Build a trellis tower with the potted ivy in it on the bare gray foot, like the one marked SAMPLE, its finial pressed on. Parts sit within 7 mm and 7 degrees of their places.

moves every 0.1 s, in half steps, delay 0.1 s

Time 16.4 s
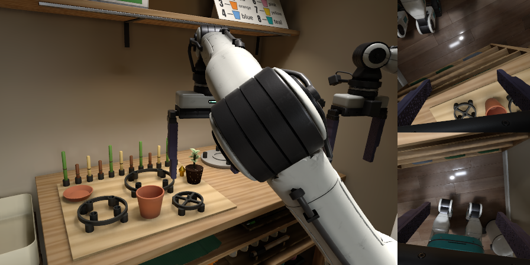C516 R604566415500600500596500528128e676515401 L510564384500600500404500472128e520518313

hold
R500496500 L500496500
R500488500e500488500 L500488500e500488500
R500478500e500476500 L500478500e500476500
R500466500e500466500 L500468500e500466500
R500458500e500462500 L500458500e500460500
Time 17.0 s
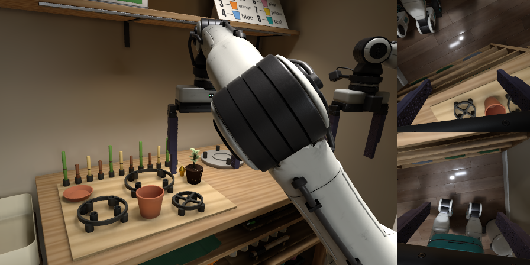C516 R604561415500600500596500528128e676511401 L510560384500600500404500472128e520513313

R500448500e499458499 L500448500e503456503
R500450500e497458497 L500450500e503456503
R500458500e499458499 L500458500e500460500
R500462500e500460500 L500460500e500460500
R500462500e501460501 L500464500e499460499
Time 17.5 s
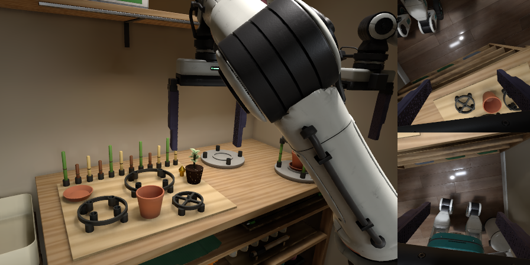C516 R604548415500600500596500528128e676499401 L510547384500600500404500472128e521501313

R500460500e501460501 L500462500e499460499
R500460500e500458500 L500458500e500460500
R500458500e500460500 L500458500e500458500
R500458500e500458500 L500458500e500458500
R500460500e500458500 L500458500e500458500
